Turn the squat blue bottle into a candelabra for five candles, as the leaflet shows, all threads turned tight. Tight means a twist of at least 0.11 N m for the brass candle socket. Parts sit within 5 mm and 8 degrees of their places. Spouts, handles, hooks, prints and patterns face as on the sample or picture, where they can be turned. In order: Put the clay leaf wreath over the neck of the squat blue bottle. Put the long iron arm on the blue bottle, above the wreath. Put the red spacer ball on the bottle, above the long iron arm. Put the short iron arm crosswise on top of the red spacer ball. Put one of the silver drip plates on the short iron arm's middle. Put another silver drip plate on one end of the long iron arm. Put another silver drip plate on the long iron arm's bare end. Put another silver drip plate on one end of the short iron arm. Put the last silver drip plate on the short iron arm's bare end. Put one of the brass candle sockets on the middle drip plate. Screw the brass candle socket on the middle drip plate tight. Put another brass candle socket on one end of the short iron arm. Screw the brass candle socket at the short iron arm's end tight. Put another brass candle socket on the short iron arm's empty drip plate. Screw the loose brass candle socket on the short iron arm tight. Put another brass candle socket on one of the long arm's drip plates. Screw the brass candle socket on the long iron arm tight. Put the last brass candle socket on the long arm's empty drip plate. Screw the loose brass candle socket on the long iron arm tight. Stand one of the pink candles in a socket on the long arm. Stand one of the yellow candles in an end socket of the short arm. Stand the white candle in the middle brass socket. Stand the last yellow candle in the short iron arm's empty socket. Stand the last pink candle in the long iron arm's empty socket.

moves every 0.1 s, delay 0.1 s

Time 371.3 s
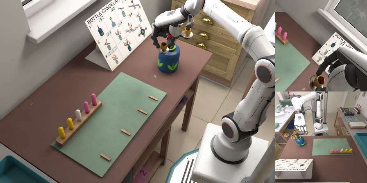C548 R532724526500600501407500538013t509543676i535590678m509563598r486559588l469557580e610665426

Rt505512499i497488497
Rt511515498i492485496
Rt514510499i494490497
hold
Rt514510498i495491496
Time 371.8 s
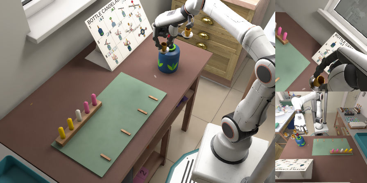C548 R532724526500600500407500538000t504551676i537580677m509563598r486559588l469557580e610665426

Rt514511497i494490496
Rt515511496i493490495
Rt515512496i492489495
Rt515514495i493488495
Rt514516495i494487495
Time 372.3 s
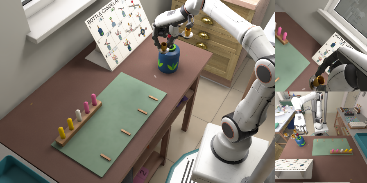C548 R532724526500600500407500538007t512546676i531585678m509563598r486559588l469557580e610665426

Rt512517494i496485495
Rt504501499i496501500
Rt501498499i499503500
Rt499496500i500505500
Rt497498500i503503500
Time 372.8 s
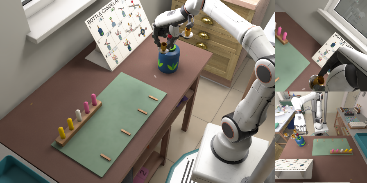C548 R532724526500600501407500538013t521542676i522590678m509563598r486559588l469557580e610665426

Rt490500500i509500500
Rt484505500i515495500
Rt484509500i516492500
Rt491510499i509492499
Rt501511499i500490498
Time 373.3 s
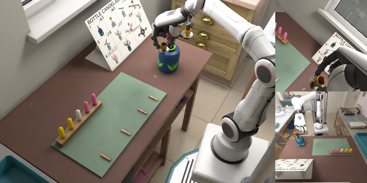C548 R532724526500600501407500538009t505545676i538588678m509563598r486559588l469557580e610665426

Rt509513498i493486496
Rt512515498i493485496
Rt513510499i494490497
R500500500t514510499
Rt515510498i494491496
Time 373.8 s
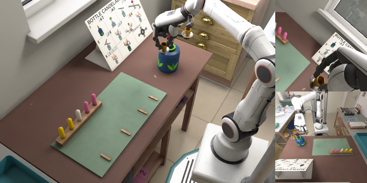C548 R532723526500600501407500538000t505551676i538580678m509563598r486559588l469557580e610665426

Rt515511496i494490495
Rt515512496i493489495
Rt514514495i492488495
Rt513515495i493487495
Rt512517495i495486495
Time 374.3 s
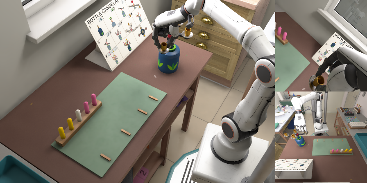C548 R532724526500600501407500538007t513546676i531585678m509563598r486559588l469557580e610665426

hold
Rt502499499i498502500
Rt500496499i499505500
Rt499496499i501505500
Rt493498500i506502500
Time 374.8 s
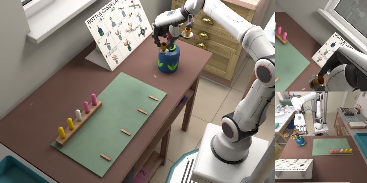C548 R532724526500600501407500538013t521542676i522590678m509563598r486559588l469557580e610665426

Rt486503500i513498500
Rt483508500i516493500
Rt487510500i512491500
Rt497510500i504490499
Rt506513499i496487497
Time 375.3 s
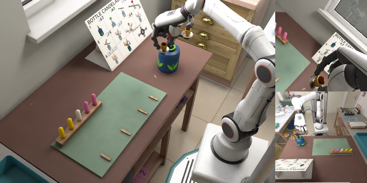C548 R532724526500600501407500538006t503547676i540586678m509563598r486559588l469557580e610665426

Rt512515498i493485496
Rt514510499i494490497
hold
Rt514510498i494491496
Rt514511497i493490495
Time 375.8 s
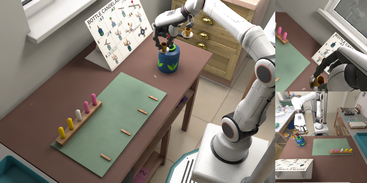C548 R532724526500600501407500538000t506550677i537581678m509563598r486559588l469557580e610665426

Rt515512496i493490495
Rt515513495i493489494
Rt514515495i494487495
Rt513516495i495486495
Rt511517494i497485495
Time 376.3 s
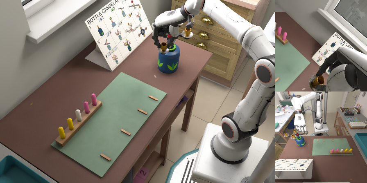C548 R532724526500600501407500538009t516545677i528587678m509563598r486559588l469557580e610665426

Rt503500499i496501500
Rt501497499i498504500
Rt500496500i499505500
Rt497498500i504503500
Rt490501500i511499500
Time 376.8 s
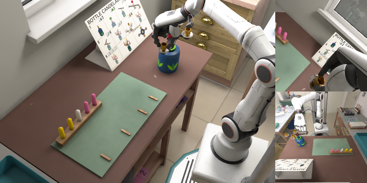C548 R532724526500600501407500538014t521541676i522591678m509563598r486559588l469557580e610665426

Rt484506500i516494500
Rt484509500i515492500
Rt492510499i507491499
Rt502512499i498489498
Rt510514498i493486496
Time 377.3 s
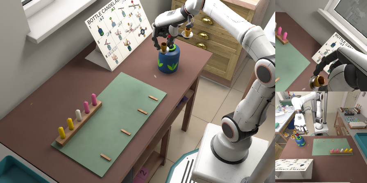C548 R532724526500600501407500538004t502549676i541584678m509563598r486559588l469557580e610665426

Rt512515498i493486496
Rt514510499i495491497
Rt514509498i494491496
Rt515510497i494491495
Rt514511496i493490495
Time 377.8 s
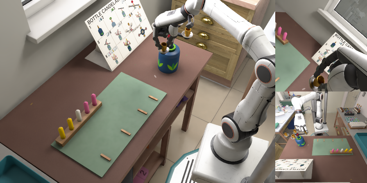C548 R532724526500600501407500538000t506551677i537581678m509563598r486559588l469557580e610665426

Rt515512496i493489495
R500500499t515514495i493488495
Rt514515495i494487495
Ri496486495
Rt510517494
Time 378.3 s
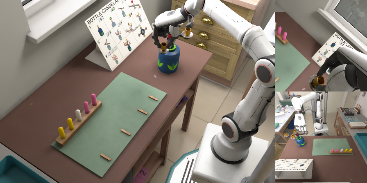C548 R532724526500600501407500538009t517545676i526587678m509563598r486559588l469557580e610665426

Rt502499499i498503500
Rt501496499i499505500
Rt498497500i501505500
Rt492499500i508501500
Rt485504500i514496500
